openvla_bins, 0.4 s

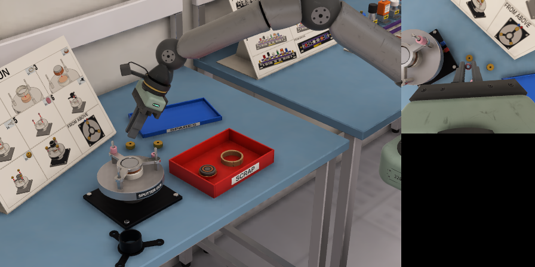R -173 -6 1681, -46 83 31, -31 -48 82, 15. Base. Camera 1810, -2 -86 -51

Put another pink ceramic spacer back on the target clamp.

126 113 63 130 169 152 1 128 128 128
